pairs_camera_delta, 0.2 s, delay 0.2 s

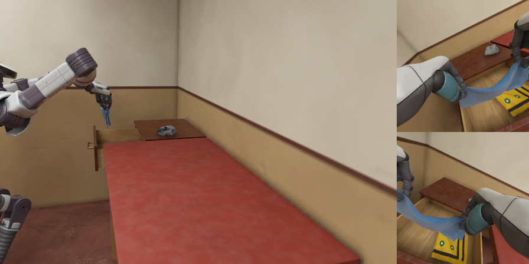R -616 -164 2086, 7 88 47, 94 -21 26, 0, tips 22 48 152, 24 71 153, 9 56 79. L -680 -216 2268, 18 97 14, -94 22 -25, 0, tips 21 -48 152, 25 -70 154, 9 -56 79. Base. Camera 1379, 4 -96 -26

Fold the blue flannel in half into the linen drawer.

R: position x=+0 y=+0 z=+0 thumb thumb_x=+0 thumb_y=+10 thumb_z=-3 index index_x=+1 index_y=-9 index_z=-3 middle middle_x=+0 middle_y=+0 middle_z=+0 | L: position x=+0 y=+0 z=+0 thumb thumb_x=+2 thumb_y=-11 thumb_z=-3 index index_x=+1 index_y=+11 index_z=-4 middle middle_x=+0 middle_y=+0 middle_z=+0 | base forward=+0 left=+0 turn_left=+0.0
